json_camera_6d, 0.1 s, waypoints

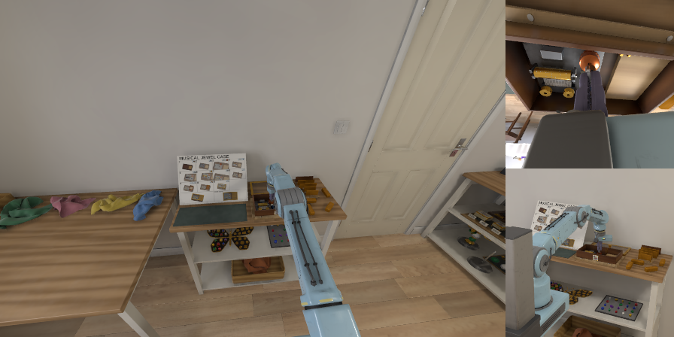R 115 175 1012, 0 82 57, 91 -24 35, 3. Base. Camera 1535, 0 -85 -52
{"arm": {"position": [0.115, 0.175, 1.012], "rotation": [-0.425, -0.517, 0.743, 0.905, -0.238, 0.352], "gripper": 0.003}, "base": [0.000, 0.000, 0.000]}

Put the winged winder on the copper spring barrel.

{"arm": {"position": [0.112, 0.176, 1.013], "rotation": [0.220, -0.551, 0.805, 0.976, 0.126, -0.180], "gripper": 0.000}, "base": [0.000, 0.000, 0.000]}
